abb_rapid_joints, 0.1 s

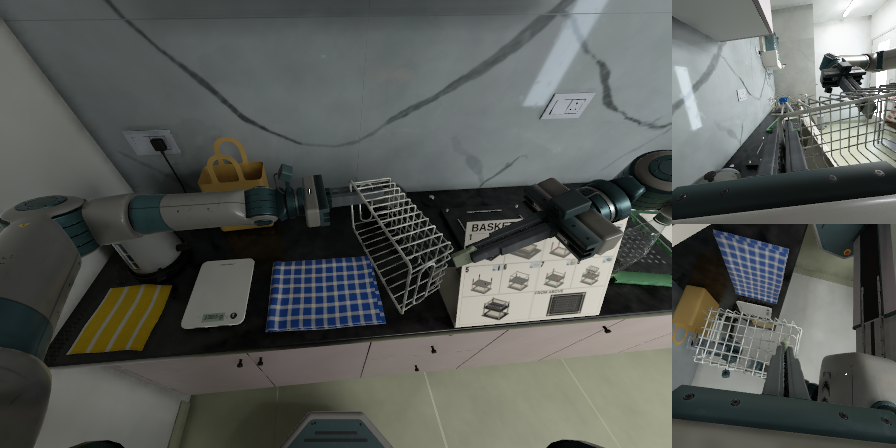R joints 92 84 -92 124 147 -62 104, 394 -247 1191, -14 86 -48, -98 -17 -3, 3. L joints 75 38 -93 113 43 8 34, 571 -95 1183, 16 -99 1, -99 -16 5, 5. Torso joints 805. Base. Head 0 46. Camera 136 -2 1531, 69 0 -72, 0 -100 0
T_ROB_R: MoveAbsJ [91.8,83.9,-92.2,124.4,147.1,-62.5,104.2], vmax, fine, tool0;
T_ROB_R: g_MoveTo 2.6;
T_ROB_L: MoveAbsJ [75.1,38.0,-92.7,113.2,43.3,8.3,33.7], vmax, fine, tool0;
T_ROB_L: g_MoveTo 5.4;
Set_torso [804.5];
Set_base [0.0,0.0,0.0];
Set_head [-0.1,45.9];

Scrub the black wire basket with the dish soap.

T_ROB_R: MoveAbsJ [91.9,86.0,-91.4,121.7,148.4,-67.0,102.1], vmax, fine, tool0;
T_ROB_R: g_MoveTo 0.0;
T_ROB_L: MoveAbsJ [74.9,38.0,-92.5,113.2,43.4,8.2,33.8], vmax, fine, tool0;
T_ROB_L: g_MoveTo 0.0;
Set_base [0.0,-0.1,0.0];
Set_head [-0.2,45.9];
